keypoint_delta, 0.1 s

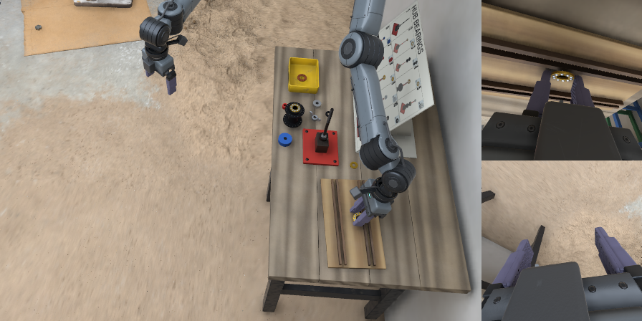R -197 1258 1097, 0 100 0, -72 0 70, 94. L 393 1305 655, -29 95 -8, 8 -6 -99, 33. Base. Camera 2153, 4 84 54, 100 -5 0

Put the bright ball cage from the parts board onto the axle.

R500500500 L500501500498502533504498468 B500500500
